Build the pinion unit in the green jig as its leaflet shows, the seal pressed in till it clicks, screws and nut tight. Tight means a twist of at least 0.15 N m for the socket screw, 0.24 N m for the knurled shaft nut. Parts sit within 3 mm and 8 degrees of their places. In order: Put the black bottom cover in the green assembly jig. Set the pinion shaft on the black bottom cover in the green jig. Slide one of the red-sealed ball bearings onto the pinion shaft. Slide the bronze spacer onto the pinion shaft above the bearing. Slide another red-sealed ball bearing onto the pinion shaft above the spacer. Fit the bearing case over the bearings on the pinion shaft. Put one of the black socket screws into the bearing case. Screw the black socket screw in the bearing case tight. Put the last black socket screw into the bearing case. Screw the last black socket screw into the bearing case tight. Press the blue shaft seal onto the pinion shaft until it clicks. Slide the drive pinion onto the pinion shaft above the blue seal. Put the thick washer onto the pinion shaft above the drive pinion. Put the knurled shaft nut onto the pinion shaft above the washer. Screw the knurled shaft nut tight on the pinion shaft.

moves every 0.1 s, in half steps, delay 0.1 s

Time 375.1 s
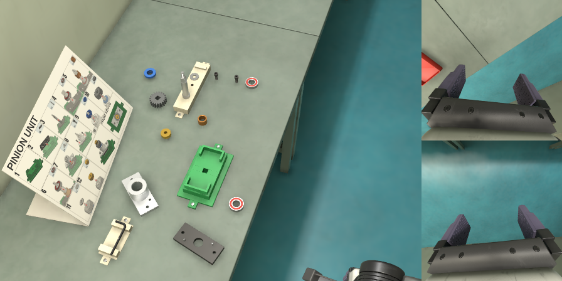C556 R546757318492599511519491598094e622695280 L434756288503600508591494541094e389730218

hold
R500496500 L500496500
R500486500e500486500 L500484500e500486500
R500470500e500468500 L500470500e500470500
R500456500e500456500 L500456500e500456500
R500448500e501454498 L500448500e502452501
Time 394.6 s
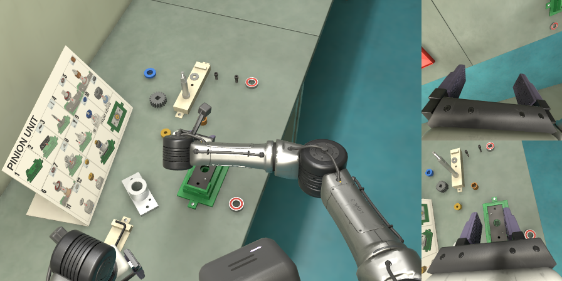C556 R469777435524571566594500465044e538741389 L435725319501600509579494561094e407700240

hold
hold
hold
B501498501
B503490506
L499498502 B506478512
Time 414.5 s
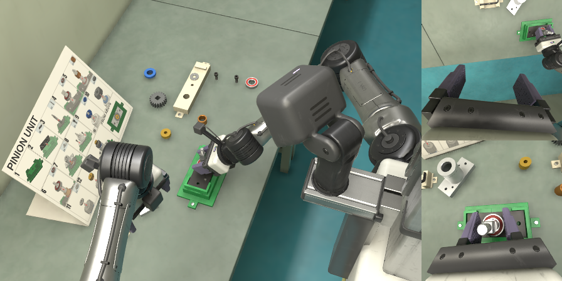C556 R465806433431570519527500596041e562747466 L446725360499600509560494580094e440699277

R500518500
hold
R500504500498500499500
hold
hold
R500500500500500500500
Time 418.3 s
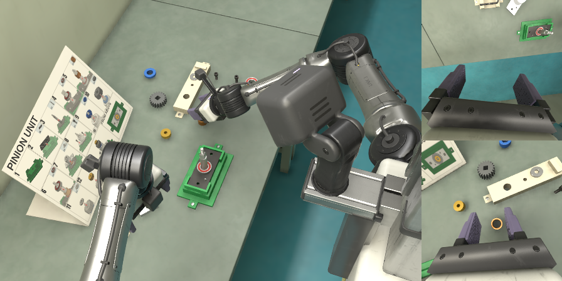C556 R462806482439567542557500582048e565743467 L446725360499600509560494580094e440699277

R499520502
R500510500
R500504500500502500500
hold
hold
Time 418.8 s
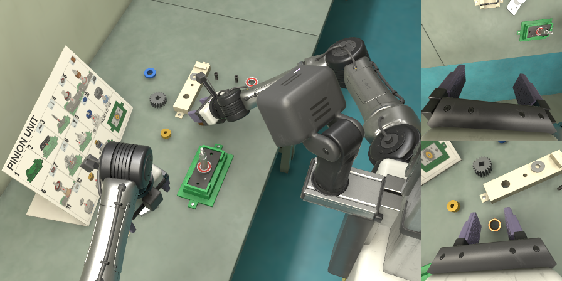C556 R462809482440567543558500581048e564744467 L446725360499600509560494580094e440699277

hold
R501510498
R503520499
R503532499
R500538500
R500534500
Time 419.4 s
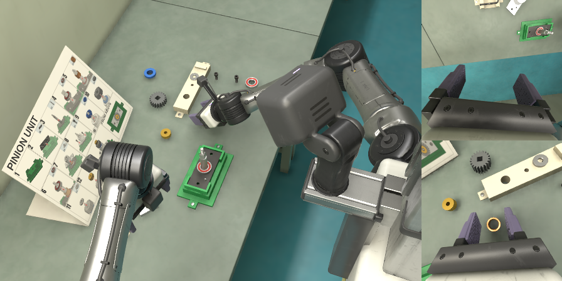C556 R462815482440567543558500581048e563747466 L446725360499600509560494580094e440700277

R500522500
hold
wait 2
R500500500500500500460
R500500500500500500460
R500500500500500500460
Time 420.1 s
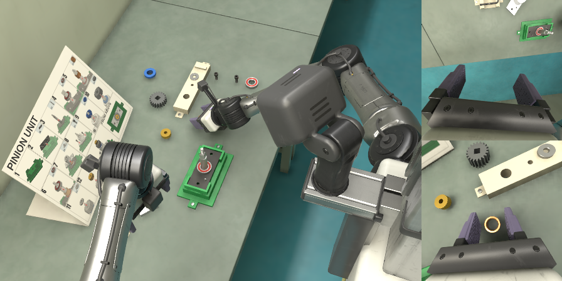C556 R462818482440567543558500581048e563749465 L446725360499600509560494580094e440700277

hold
R500500500500500500460
R500500500500500500465
hold
hold
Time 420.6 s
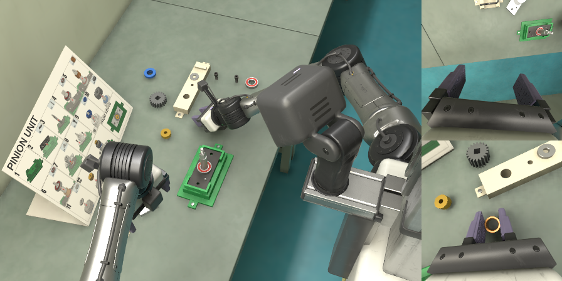C556 R462818482440567543558500581028e563749465 L446725360499600509560494580094e440700277

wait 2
R501490498
R502478494
R500458481
R501442465
R502430444
R504428427
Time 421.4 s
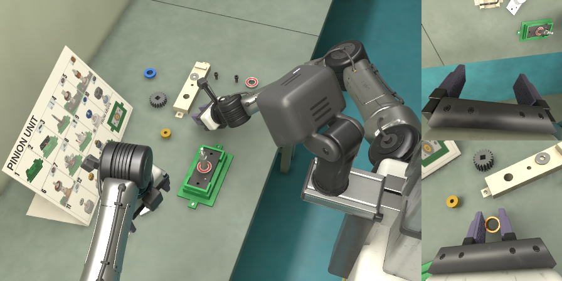C556 R463808477440567543558500581028e565744467 L446725360499600509560494580094e440700277

R504428415e500476507
R504428411
R503426412
R503428412
R504428411
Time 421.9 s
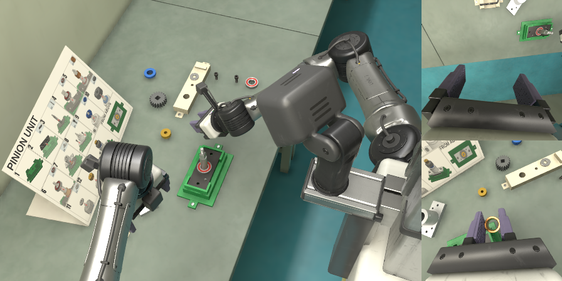C556 R464789455439567543558500581027e564740468 L446725360499600509560494580094e440699277

R503430412
R503446421
R500466436
R501492458
R502510475
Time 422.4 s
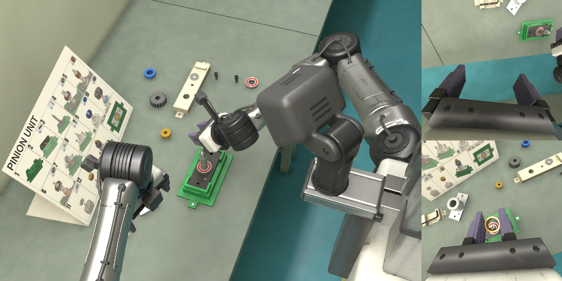C556 R465776436440567543558500581027e556741467 L446725360499600509560494580094e440699277

R500520488
R499518497
R499510502
hold
hold
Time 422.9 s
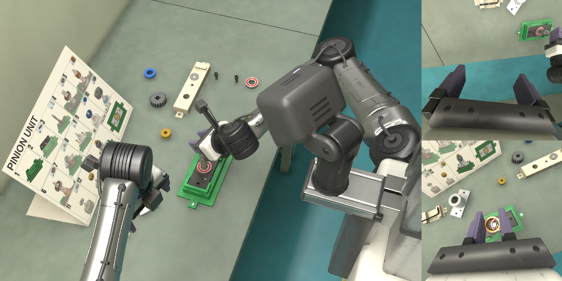C556 R465779434440567543558500581027e556742466 L446725360499600509560494580094e440699277

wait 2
R500512500
R500524500
R501534498
R501540498
R500542500
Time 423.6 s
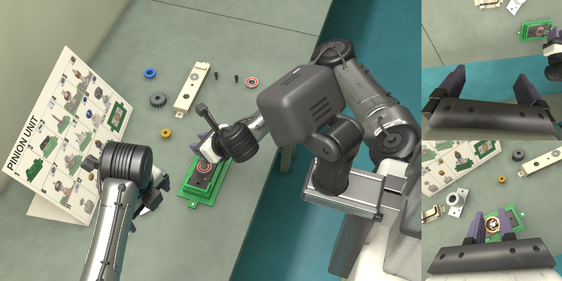C556 R465785434440567543558500581027e556745465 L446725360499600509560494580094e440699277

R500542500
R501542498
R500544500
R500542500
R500542500
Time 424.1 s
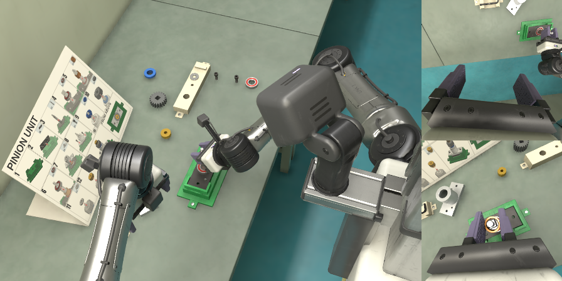C556 R465796434440567543558500581027e556750463 L446725360499600509560494580094e440699277

R501538498
R500534500
R500524500
R500516500
hold
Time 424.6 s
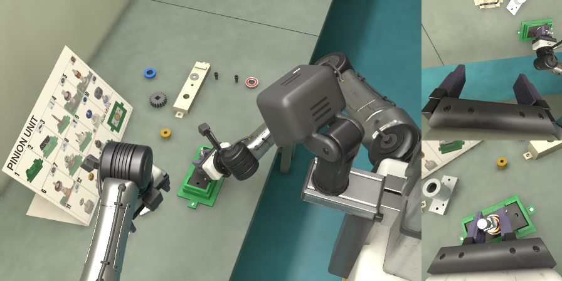C556 R465804434440567543558500581027e556753462 L446725360499600509560494580094e440699277

hold
R500500500
hold
hold
hold
R500500500500500500511
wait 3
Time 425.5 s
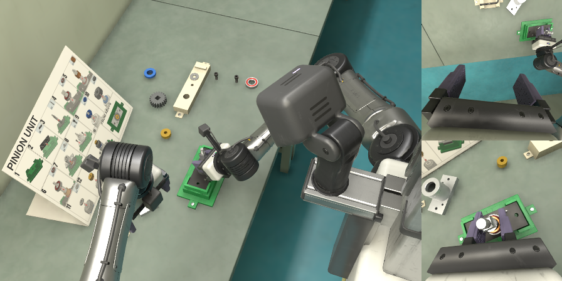C556 R465804434440567543558500581030e556753462 L446725360499600509560494580094e440699277

hold
hold
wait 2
R500490500
R500476500
R500452500
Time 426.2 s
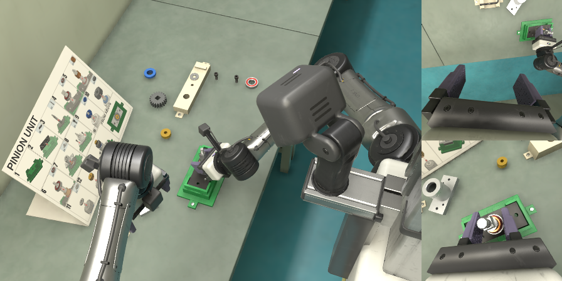C556 R465802433439567543558500581038e556752462 L446725360499600509560494580094e440699277

R500430500
R501410503
R500400504500500500522
R506412513
R512434526
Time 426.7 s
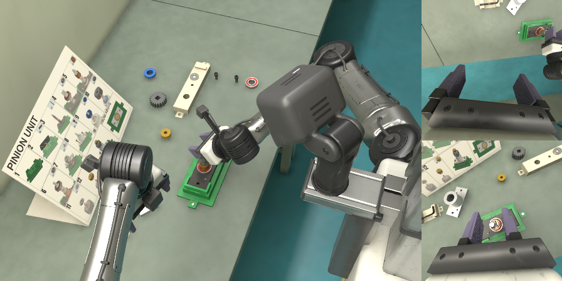C556 R466780434439567543558500581038e557743466 L446725360499600509560494580094e440699277

R522468552
R529498570
R536522585
R539534591
R542538595
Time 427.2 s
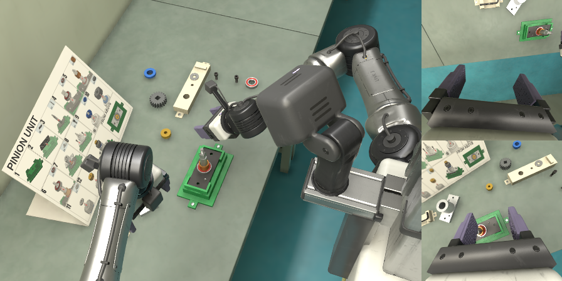C556 R473780453440567543558500581060e573735470 L446725360499600509560494580094e440699277

R542538595
R543538596501500503500
R543540596
R542540595
R540538594
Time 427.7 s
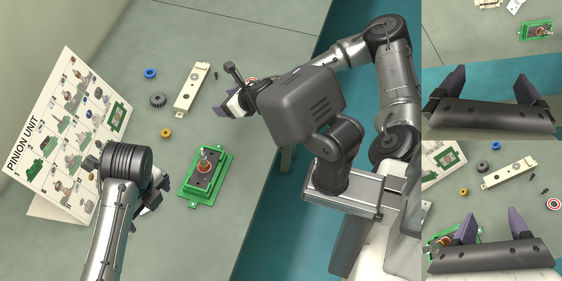C556 R484790478439566543558501581060e587728470 L446725360499600509560494580094e440699277

R541538597
R542538595
R542538595
R542540595
R541540592
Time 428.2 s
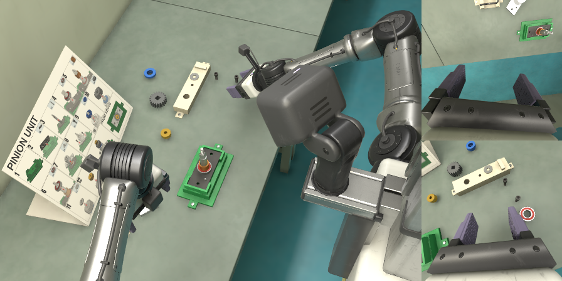C556 R494800503439566543558501581060e591727469 L446725360499600509560494580094e440699277

R538538586
R531536571
R521532553
R512526529
R506516513
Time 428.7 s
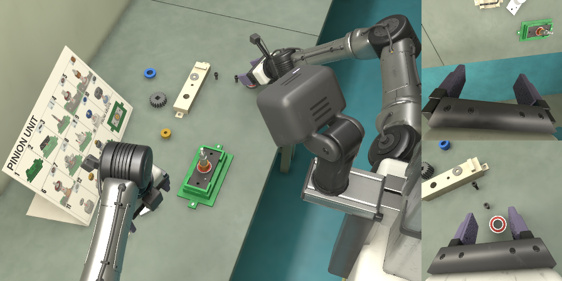C556 R502809519439566543558501581060e589730469 L446725360499600509560494580094e440699277

R502508504
hold
hold
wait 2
R500508500
R501520498
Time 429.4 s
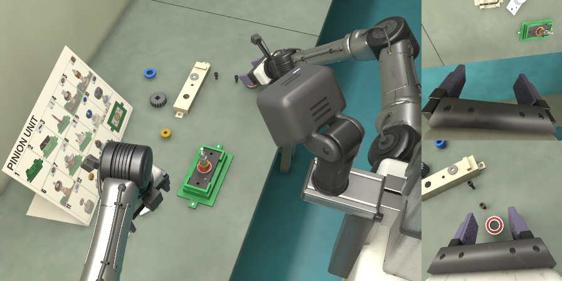C556 R502811520439566544558501581060e588731469 L446725360499600509560494580094e440699277

R501532498
R501536498
R500528500
R498518499
hold
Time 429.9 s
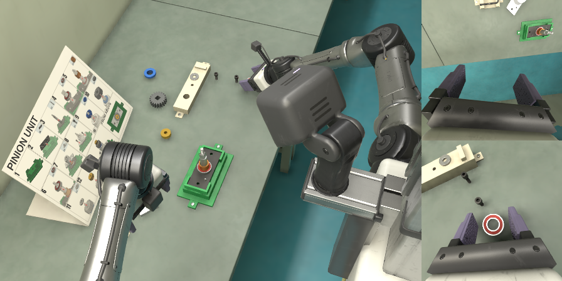C556 R502818519439566543558501581060e586736468 L446725360499600509560494580094e440699277

R500502500
hold
R500500500500500500460
R500500500500500500460
R500500500500500500460
R500500500
R500500500500500500460
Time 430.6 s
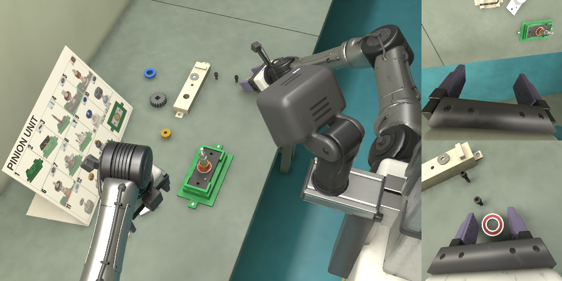C556 R502818519439566543558501581049e586736468 L446725360499600509560494580094e440699277

R500500500500500500460
R500500500500500500460
R500500500500500500490
R500500500500500500490
R500500500500500500490
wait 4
R499490497
R495478492
R490462479
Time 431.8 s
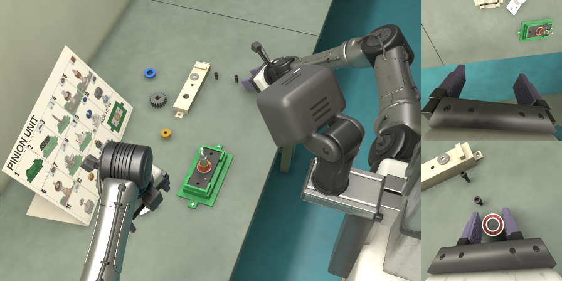C556 R502817519439566544558501581041e587735469 L446725360499600509560494580094e440699277

R482454460
R474450436
R465450417
R458452405
R457454404
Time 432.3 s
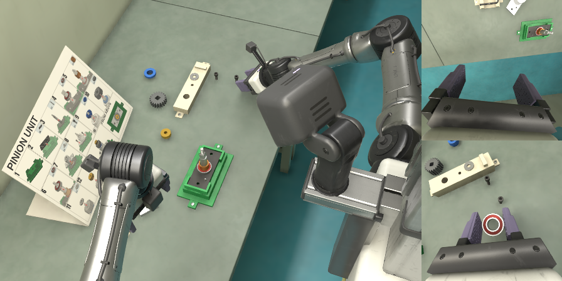C556 R496805504439566544558500581041e590729469 L446725360499600509560494580094e440699277

R456454401
R456454401
R456454401e476504504
R456454401
R456454401
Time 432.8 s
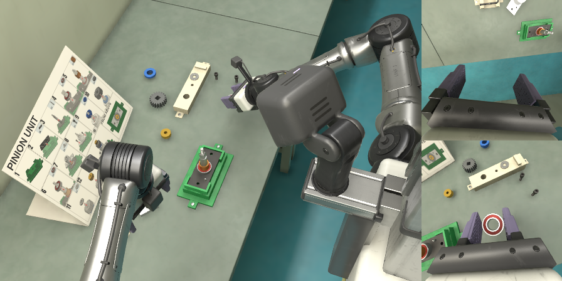C556 R485793478439566544558500581041e586729470 L446725360499600509560494580094e440700277

R456456401
R454454400
R456454401
R456454401
R457458404
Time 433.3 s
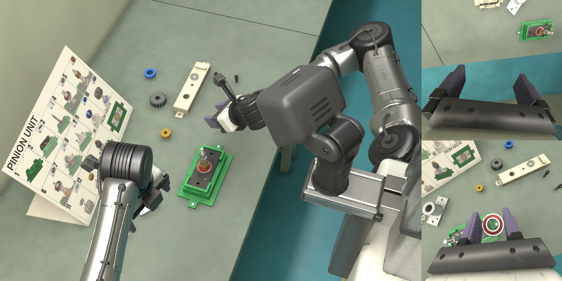C556 R474781453439566544558500581041e572737469 L446725360499600509560494580094e440700277

R462468414
R469484429
R479504451
R488520471
R495524490
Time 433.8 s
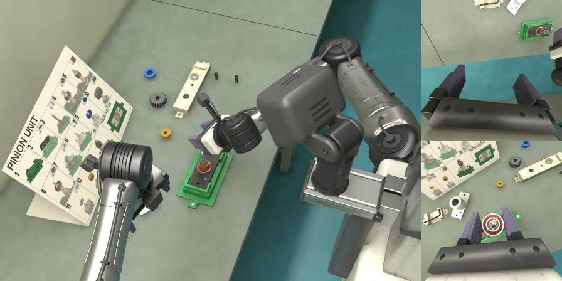C556 R466777434439566544558501581041e557744466 L446725360499600509560494580094e440700277

R499518497
R500510500
hold
hold
hold
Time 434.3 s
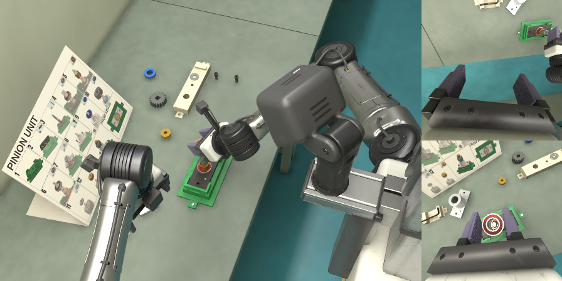C556 R465780433439566543558501581041e557745465 L446725360499600509560494580094e440700277

hold
R500510500
R499522502
R500534500
R500540500
R500542500
R502542501
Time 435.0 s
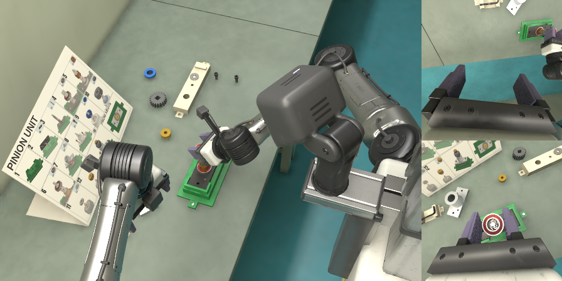C556 R465787434439566544558501581041e557749464 L446725360499600509560494580094e440700277

R502540501
R500540500
R500536500
R500530500
R500522500
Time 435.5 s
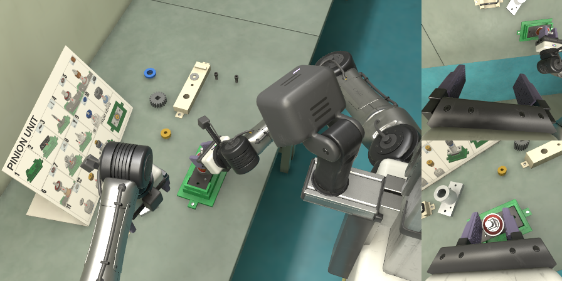C556 R465797434439566544558501581041e558753463 L446725360499600509560494580094e440700277

R500514500
R500506500
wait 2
R500504500500500500510
R500504500500500500507
hold
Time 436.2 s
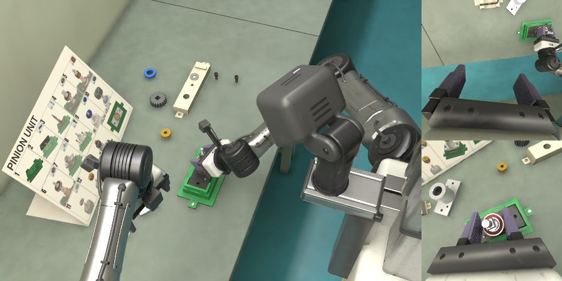C556 R465800434438566544558501581041e558754462 L446725360499600509560494580094e440700277

hold
hold
hold
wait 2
R500492500
R500480500e498484506
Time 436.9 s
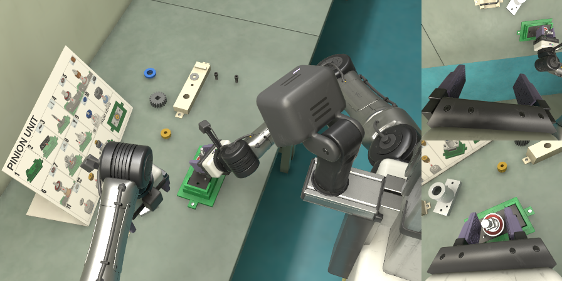C556 R465800434439566544558501581048e558754462 L446725360499600509560494580094e440700277

R500462500
R499448502500500500526
R500432500
R500422500
R500426500
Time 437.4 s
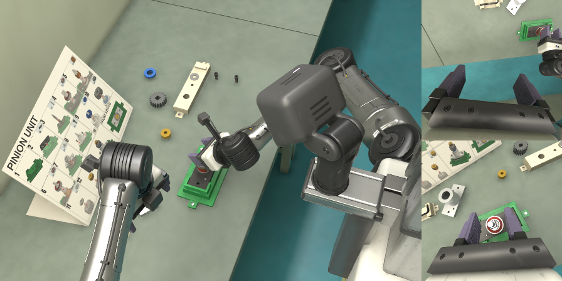C556 R465787434438566543558501581048e557747465 L446725360499600509560494580094e440699277

R500440500
R500458500
R500476500
R500490500
hold
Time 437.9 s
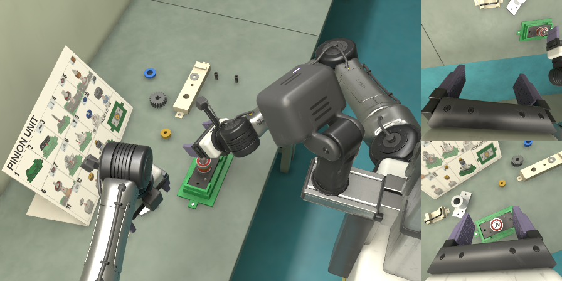C556 R466776434439566544558501581074e557743466 L446725360499600509560494580094e440699277

hold
hold
B500497503
B500487511
B499473523
B499458534
